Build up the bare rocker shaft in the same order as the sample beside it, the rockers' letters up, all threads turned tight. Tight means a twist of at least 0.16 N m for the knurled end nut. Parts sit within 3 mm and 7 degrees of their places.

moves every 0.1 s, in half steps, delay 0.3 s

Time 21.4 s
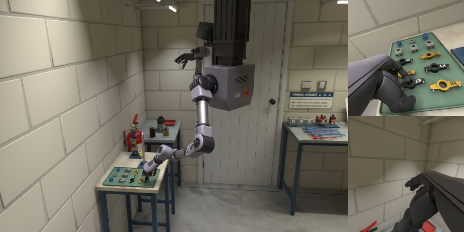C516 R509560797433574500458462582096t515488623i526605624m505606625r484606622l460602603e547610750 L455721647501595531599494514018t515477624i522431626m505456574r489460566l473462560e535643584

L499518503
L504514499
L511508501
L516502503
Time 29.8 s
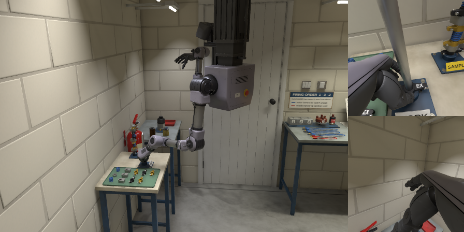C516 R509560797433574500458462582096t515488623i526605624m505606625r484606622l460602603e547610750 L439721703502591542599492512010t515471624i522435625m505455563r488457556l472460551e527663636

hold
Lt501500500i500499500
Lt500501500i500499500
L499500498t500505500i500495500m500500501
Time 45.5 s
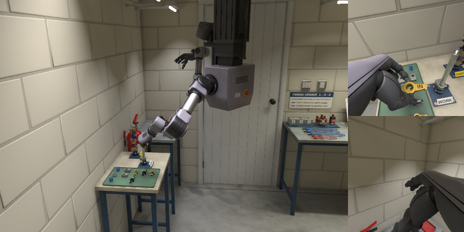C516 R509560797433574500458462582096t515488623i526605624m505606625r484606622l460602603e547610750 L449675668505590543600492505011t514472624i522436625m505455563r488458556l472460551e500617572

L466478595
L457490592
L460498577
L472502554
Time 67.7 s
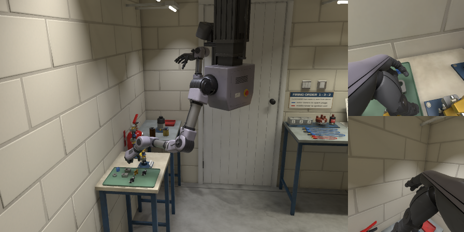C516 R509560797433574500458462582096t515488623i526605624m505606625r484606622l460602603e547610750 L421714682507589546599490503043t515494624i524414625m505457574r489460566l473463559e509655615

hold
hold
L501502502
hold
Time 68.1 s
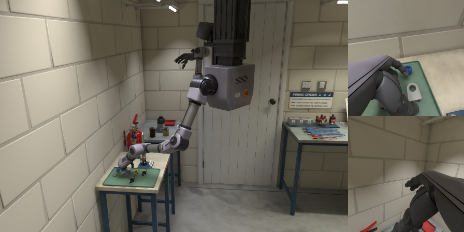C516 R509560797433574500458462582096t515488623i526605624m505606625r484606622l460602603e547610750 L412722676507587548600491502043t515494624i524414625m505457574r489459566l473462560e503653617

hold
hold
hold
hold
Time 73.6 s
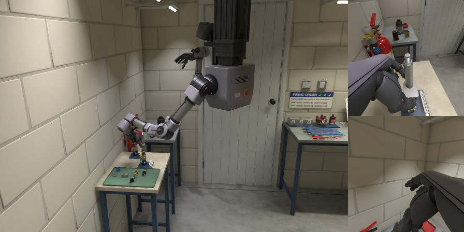C516 R509560797433574500458462582096t515488623i526605624m505606625r484606622l460602603e547610750 L437692703549587495506491401024t514482624i523430626m505455563r488457556l472460551e481644639

hold
Lt502490498
Lt502486498i499513497
Lt503484497i499515496
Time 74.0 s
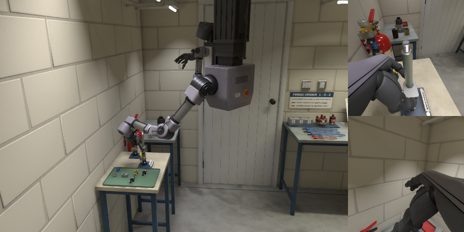C516 R509560797433574500458462582096t515488623i526605624m505606625r484606622l460602603e547610750 L437696703548587495507491401024t515482624i523429626m505455563r488457556l472460551e482645640

Lt503482497i499516496
L498498501
Lt502483497
Lt502485497
Lt502486497i499515496
Lt503487498
L499500498t501493499i499507498
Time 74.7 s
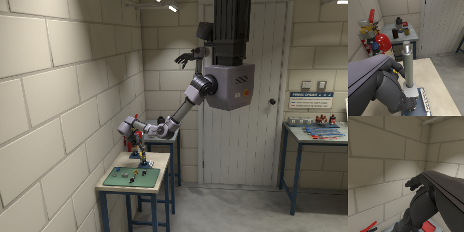C516 R509560797433574500458462582096t515488623i526605624m505606625r484606622l460602603e547610750 L437696703548587495507491401024t514481624i523429626m505455563r488457556l472460551e482645640

L499502498t500499500i500500501
L500504500t499500500i500499500
Lt500501500
Lt500501500i500500499
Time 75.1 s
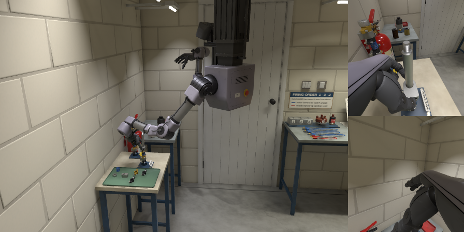C516 R509560797433574500458462582096t515488623i526605624m505606625r484606622l460602603e547610750 L437696703548588495507491401024t515482624i523429626m505455563r488457556l472460551e482645640

Lt500501500i500499500
L500498500t500505500i500495500m500500501
L500496500t501507500i501492500m500501505r500502505l500501504
L499488498500498500500t501505500m500502507r500503506l501503505
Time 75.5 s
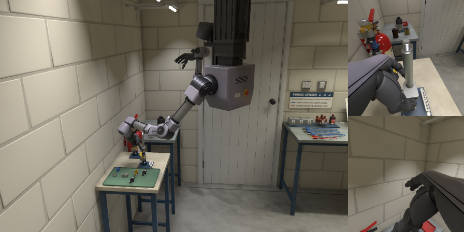C516 R509560797433574500458462582096t515488623i526605624m505606625r484606622l460602603e547610750 L437696703548588495507491401027t514483624i523427626m505455563r488457556l472460551e482645640

L499478498500494500500t501501500m500502508r500502508l501502506
L499476498500482500500i500499500m500500506r500501506l500501505
L501482496498466501500m500499504
L502490493498452501500l500500502
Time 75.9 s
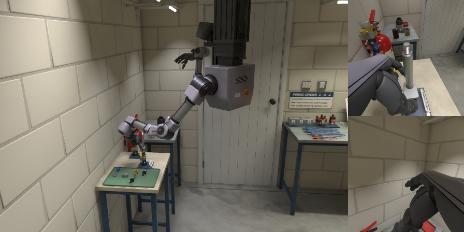C516 R509560797433574500458462582096t515488623i526605624m505606625r484606622l460602603e547610750 L437694703548588496508491401035t515489624i524419626m505457570r489460562l473462556e482645639

L504498492501442502500r500500501
L504500492501436502500m500500501
L504500494499436503500
L505500496499436503500
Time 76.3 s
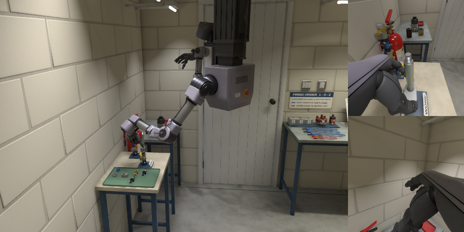C516 R509560797433574500458462582096t515488623i526605624m505606625r484606622l460602603e547610750 L437691703547588508534490407035t515488624i524419626m505456573r489460565l473462559e486646630

L505500496499436503500
L507502496498436501500
L507502496498436501500
L508502497499436503500
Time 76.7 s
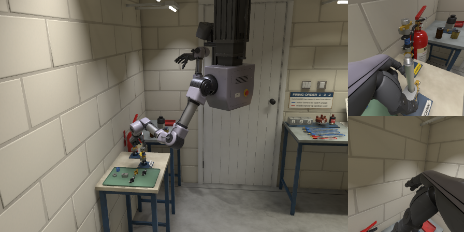C516 R509560797433574500458462582096t515488623i526605624m505606625r484606622l460602603e547610750 L438691702537589527573490432035t515488624i524419626m505456574r489460566l473462559e496650617

L508502497499434503500
L508502499499440503500
L507500502498448501500
L504502501498466501500
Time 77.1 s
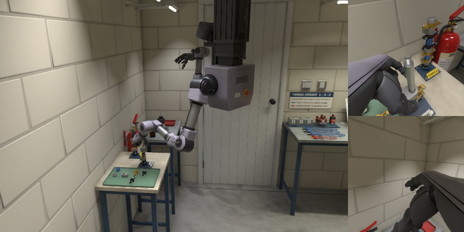C516 R509560797433574500458462582096t515488623i526605624m505606625r484606622l460602603e547610750 L438691701520589540596491472035t515488624i524419626m505456574r489460566l473462559e510657619

L503502501498484501500
hold
hold
hold
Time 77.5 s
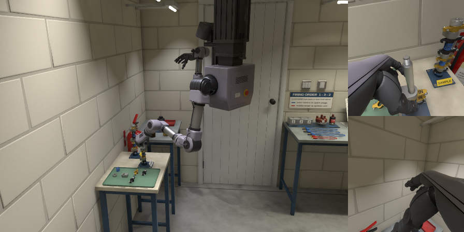C516 R509560797433574500458462582096t515488623i526605624m505606625r484606622l460602603e547610750 L439691702505590544600492504035t515488624i524419626m505456574r489460566l473462559e522661628

hold
L500518500t500499500i500502500
L498534501500498500500t500495500i500505500
L500530500t500492500i499508500
L500516500t500489500i499510500
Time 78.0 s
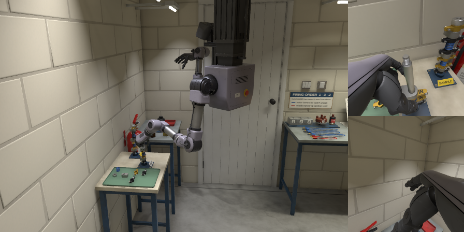C516 R509560797433574500458462582096t515488623i526605624m505606625r484606622l460602603e547610750 L439692702505590544600492505035t515488624i524419626m505456574r489460566l473462559e523662630

Lt500490500i499511500
Lt500491500i500505500
Lt500497500i500505500
Lt500501500
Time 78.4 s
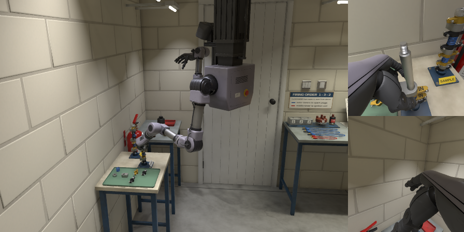C516 R509560797433574500458462582096t515488623i526605624m505606625r484606622l460602603e547610750 L439696702505590544600492506021t515479624i523429626m505456574r489460566l473462559e524662630

Lt500495499i499509498m500500499r500500499
Lt501487497i499514496m500500497r500500497l500500497
L500496500t502483495i499516494
L500494500500502500500m500500497r500500497
L498494501500514500500t503483495i499518494m500500497r500500497l500500498
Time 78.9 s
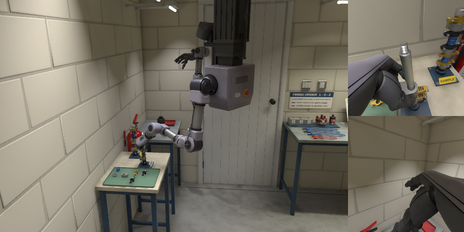C516 R509560797433574500458462582096t515488623i526605624m505606625r484606622l460602603e547610750 L439696702505590544600492506015t515476625i522434626m505456574r489460566l473462559e524662630

L496496501500528500500t503483496m500500497l500500498
L494498500500542500500m500500497r500500497l500500498
L492500501500554500500m500500497r500499497l500499498
L492498503500558500500
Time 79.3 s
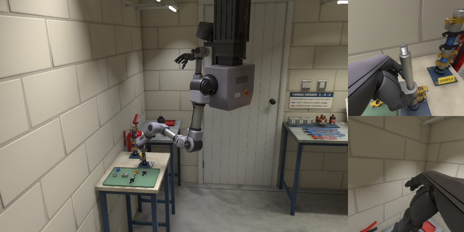C516 R509560797433574500458462582096t515488623i526605624m505606625r484606622l460602603e547610750 L439696702507590543600492502013t514474624i522435625m505456570r489460562l473462556e523662629

L492498503499560498500t503484496i498517494m500500497r500499498l500499498
L493498504499560498500t503485496i499516495m500500497r500499498l500499498
L493500504502560499500t503486496
L494498506502560499500t503486497i499515495m500499498r500499499l500499499
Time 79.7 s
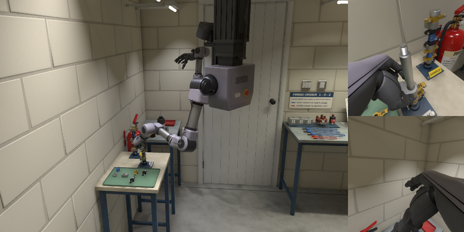C516 R509560797433574500458462582096t515488623i526605624m505606625r484606622l460602603e547610750 L438696702521590538594492467013t514474624i522435626m505456566r488459558l473461553e512658621

L494498506500558500500t503487497r500499499
L494500508500558500500r500499499
L496500508500560500500
L498500507499560498500
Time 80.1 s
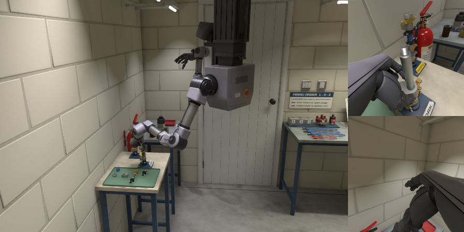C516 R509560797433574500458462582096t515488623i526605624m505606625r484606622l460602603e547610750 L437696703537590524567492426013t514474624i522435626m505456563r488458556l472460551e496651621

L498500507500560500500t503486496
L498500507500552500500
L499500504500542500500
L499500503500526500500t502484496i498517495
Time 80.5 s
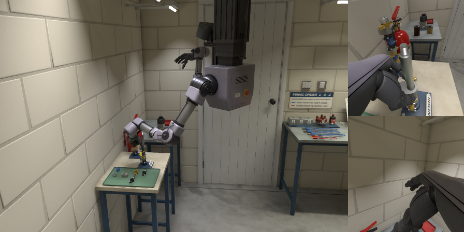C516 R509560797433574500458462582096t515488623i526605624m505606625r484606622l460602603e547610750 L437696704543590508535492407014t515474624i522435626m505455563r488457556l472460551e489649629

L500500500t502483496i498518494
hold
Lt503484496
Lt502489497i499513496
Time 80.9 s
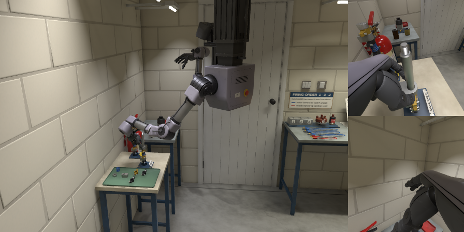C516 R509560797433574500458462582096t515488623i526605624m505606625r484606622l460602603e547610750 L437696705544590495505492400014t515474624i522435626m505455563r488457556l472460551e483645640

L500502500t501496499i500504499
L498504501t500501500i500499500
hold
Lt500501500
Li500499500
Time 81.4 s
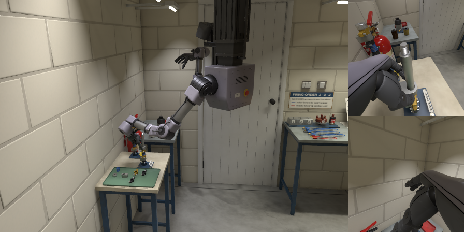C516 R509560797433574500458462582096t515488623i526605624m505606625r484606622l460602603e547610750 L437696704543590495505492400014t514474624i522434626m505455563r488457556l472460551e483645641

Lt500503500i500497500
Lt500507500i501492500m500501503r500501503l500501502
L494498500t501509500i501491500m500501506r500501505l500501504
L477492501500494500500t501508500i501492500m500500507r500501505l500501504
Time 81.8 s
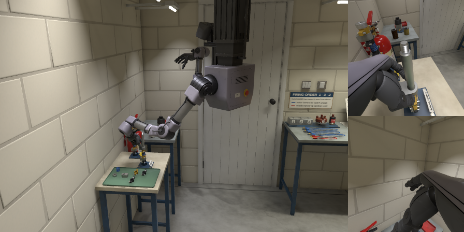C516 R509560797433574500458462582096t515488623i526605624m505606625r484606622l460602603e547610750 L437696704543590495505492400017t514476624i522433626m505455563r488457556l472460551e483645641

L456484502500484500500m500500506r500501506l500501505
L436478492500472500500t500502500m500500506r500501505l500501504
L429480475499462498500r500501504l500501503
L446494446499454498500l500501502
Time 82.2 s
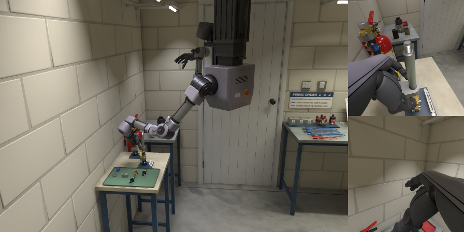C516 R509560797433574500458462582096t515488623i526605624m505606625r484606622l460602603e547610750 L435696705544590496506492401029t515484624i523423626m505456568r488458560l473461555e482644642

L472510423500448500500
L497526402500446500500r500500501l500500501
L505532395502446499500
L509538394502446499500
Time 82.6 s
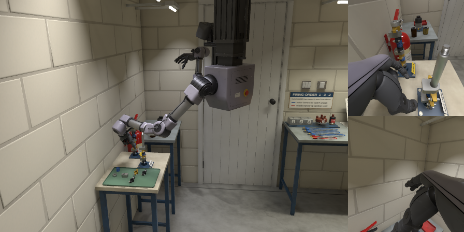C516 R509560797433574500458462582096t515488623i526605624m505606625r484606622l460602603e547610750 L421693698544589509536491407032t515486624i523422626m505456574r489460565l473463559e479641629

L510544398502446499500
L511548408502446499500
L509552413502446499500
L508556417502446499500
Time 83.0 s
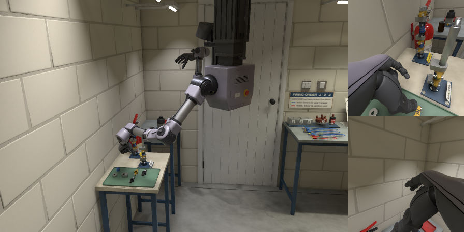C516 R509560797433574500458462582096t515488623i526605624m505606625r484606622l460602603e547610750 L421699679538589523566491425032t515486624i523421626m505456574r489460566l473463560e486639606

L508560417502446499500
L510560423500446500500
L509558425500448500500
L509548440500458500500
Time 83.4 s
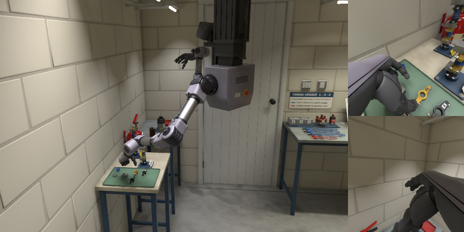C516 R509560797433574500458462582096t515488623i526605624m505606625r484606622l460602603e547610750 L423709660527589537590491456032t515486624i523421626m505456574r489460566l473462560e495634589

L507534458500472500500
L502518480500484500500
hold
L498502501
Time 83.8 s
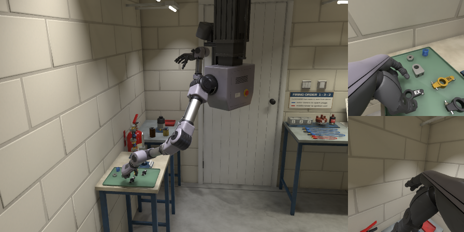C516 R509560797433574500458462582096t515488623i526605624m505606625r484606622l460602603e547610750 L425721644512588545599491492032t515486624i523422626m505456574r489460566l473462560e507638586

hold
L498504501t500498500i500502499
L500516506t500495500i500506499
L502528512t500491500i499509500
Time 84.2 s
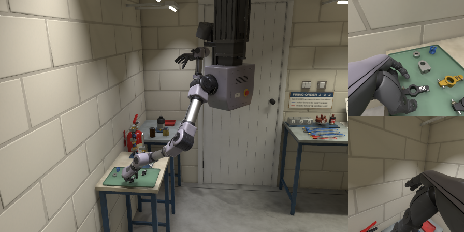C516 R509560797433574500458462582096t515488623i526605624m505606625r484606622l460602603e547610750 L425723643510588546600491497032t515486624i523422626m505456574r489460566l473462560e508639586

L502526512t500489500i499510500
L500516506t500489500i499510500
Lt500491500i500505500
Lt500497500i500504500
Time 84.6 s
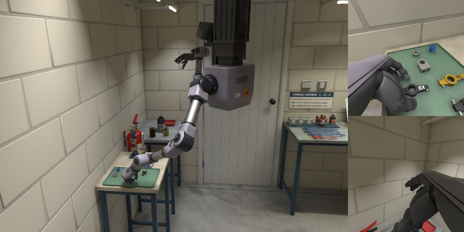C516 R509560797433574500458462582096t515488623i526605624m505606625r484606622l460602603e547610750 L425726644510588546600491497025t515482624i523427625m505456574r489460566l473462560e509642589

Li500504499
Lt501493498i499511497m500500498r500500498l500500498
Lt502485495i499516494m500500497r500500497
L502496499t502484495m500500497l500500497
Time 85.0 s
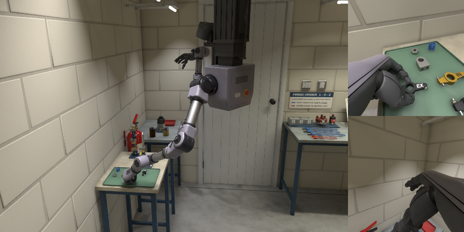C516 R509560797433574500458462582096t515488623i526605624m505606625r484606622l460602603e547610750 L425728645510588546600491497012t515473625i522434626m505456574r489460566l473462560e509643591

L500476500t502482495i499517494m500500497r500500497
L498452501i499516495m500500497r500500497l500500498
L496424508m500500497l500500498
L497406518t504483495m500500497r500500497l500500498
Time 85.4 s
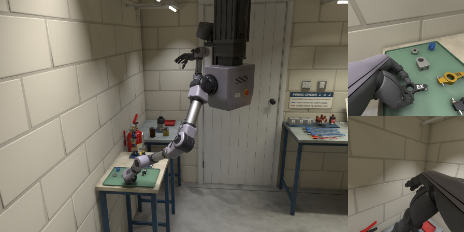C516 R509560797433574500458462582096t515488623i526605624m505606625r484606622l460602603e547610750 L425727645510588546600491497011t514472624i522437625m505456571r489460563l473462557e509643591

L496400533500498500500
L494404546t505484496m500500497r500499497l500499498
L494408559502496499500
L493412561t505485496m500500497r500499498l500499498
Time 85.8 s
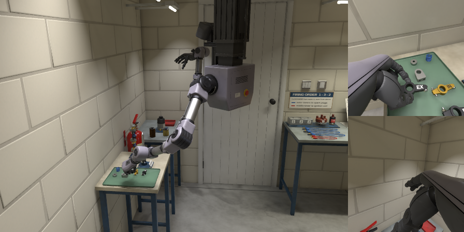C516 R509560797433574500458462582096t515488623i526605624m505606625r484606622l460602603e547610750 L424711647509589545600491497010t513472624i522436626m505456567r489460560l473462555e506634582

L492416564500498500500t504485496i499515495m500499498r500499498l500499498
L491416566500498500500t503486496m500499498
L492416566502496499500r500499499l500499499
L494416565i499514495l500499499
